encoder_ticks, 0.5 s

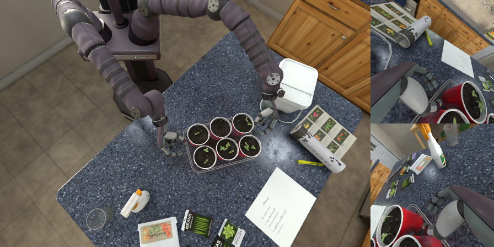R joints -37 73 -9 53 138 -22 -41, 736 324 80, 37 79 -48, 65 -59 -47, 30, tips 15 19 140, 24 65 140, 6 64 141, -9 33 70, -22 32 63. L joints 57 47 24 53 9 36 36, 665 680 82, 65 -59 -47, -38 -80 47, 30, tips 15 -19 140, 23 -64 140, 7 -65 140, -9 -32 70, -22 -32 63. Torso joints 579. Camera 877 297 834, -32 6 -94, 6 100 4
1631,2873,1944,2655,3621,1802,1576,30,15,19,140,24,65,140,6,64,141,-9,33,70,-22,32,63,2691,2587,2324,2650,2155,2453,2456,30,15,-19,140,23,-64,140,7,-65,140,-9,-32,70,-22,-32,63,579

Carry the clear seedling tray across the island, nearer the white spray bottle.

1634,2947,1949,2569,3630,1787,1570,30,15,19,139,24,64,141,6,64,141,-9,33,71,-22,32,63,2680,2615,2321,2656,2157,2419,2448,30,15,-20,139,23,-64,140,6,-65,141,-8,-32,70,-22,-31,63,579
